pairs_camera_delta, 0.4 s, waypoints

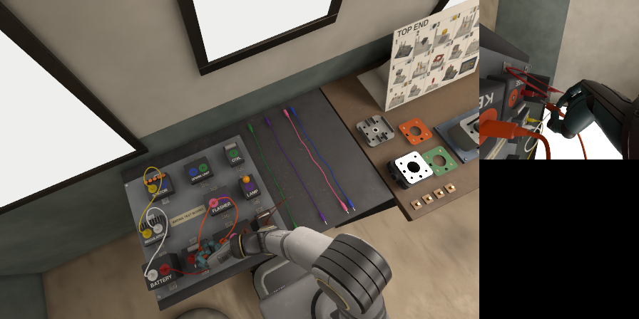R -119 262 747, -77 -14 63, -56 62 -55, 2, tips 16 27 91, 16 47 92, 6 37 54. Base. Camera 901, -6 -36 -93

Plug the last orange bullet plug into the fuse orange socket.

position x=-4 y=+19 z=+23 rotation rx=+19.6 ry=+0.9 rz=-2.4 grip=-2 thumb thumb_x=+0 thumb_y=+4 thumb_z=-2 index index_x=+1 index_y=-4 index_z=-2 middle middle_x=+0 middle_y=+1 middle_z=+0 | base forward=+0 left=+0 turn_left=+0.0
